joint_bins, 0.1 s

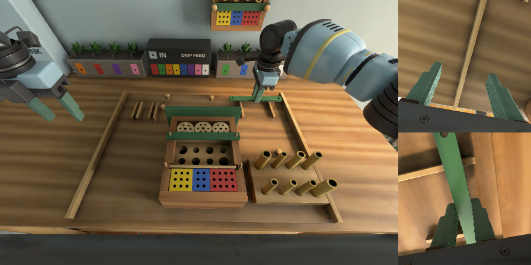R joints 116 22 -90 55 89 -88 -57, 663 -213 42, 0 0 -100, 100 -1 0, 20. L joints 144 63 -104 113 104 -93 49, 455 319 165, 1 -1 -100, -1 -100 1, 61. Torso joints 385. Base. Head 0 53. Camera 197 0 439, 60 0 -80, 0 -100 0

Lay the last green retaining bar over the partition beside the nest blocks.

133 131 130 138 130 122 135 0 127 128 127 128 127 129 128 141 130 128 128 128 128 128
